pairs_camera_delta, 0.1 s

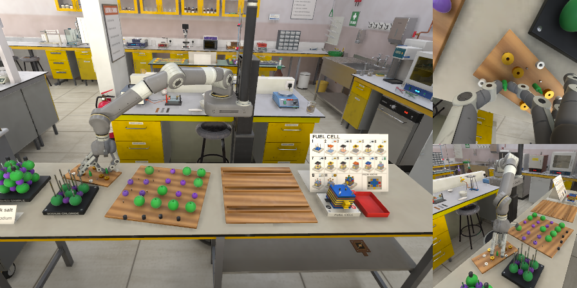R -570 128 1232, -12 88 45, -90 10 -43, 7, tips 0 -17 176, 30 118 162, 0 14 178, -30 116 164. Base. Camera 775, 3 -87 -49

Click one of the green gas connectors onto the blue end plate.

position x=+1 y=-8 z=-5 rotation rx=+0.0 ry=+0.2 rz=+0.1 grip=-7 thumb thumb_x=+0 thumb_y=+10 thumb_z=-4 index index_x=+0 index_y=-8 index_z=+6 middle middle_x=+0 middle_y=-15 middle_z=-6 ring ring_x=+0 ring_y=-8 ring_z=+5 | base forward=+0 left=+0 turn_left=+0.0
